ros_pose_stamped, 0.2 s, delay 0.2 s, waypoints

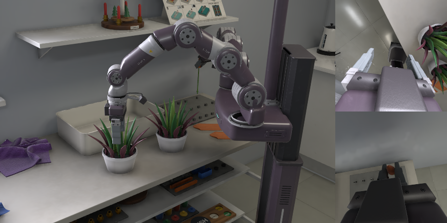R 184 -875 233, 46 -54 -71, -77 -64 0, 21. L 523 236 284, 0 0 -100, 0 -100 0, 94. Base. Camera 322 1527 922, 2 -92 -39, -100 -3 2
right_pose: {position: {x: 0.1839, y: -0.8752, z: 0.2326}, orientation: {x: 0.837, y: -0.391, z: 0.347, w: 0.159}}
right_gripper: {position: 0.0213}
left_pose: {position: {x: 0.5233, y: 0.2364, z: 0.2837}, orientation: {x: -1.000, y: 0.000, z: 0.001, w: 0.001}}
left_gripper: {position: 0.0940}
base: {forward: 0.0000, left: 0.0000, turn_left: 0.000}

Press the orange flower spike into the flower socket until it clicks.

right_pose: {position: {x: 0.1933, y: -0.8549, z: 0.2426}, orientation: {x: 0.838, y: -0.392, z: 0.345, w: 0.160}}
right_gripper: {position: 0.0002}
left_pose: {position: {x: 0.5233, y: 0.2366, z: 0.2836}, orientation: {x: -1.000, y: 0.000, z: 0.000, w: 0.000}}
base: {forward: -0.0001, left: -0.0001, turn_left: 0.000}
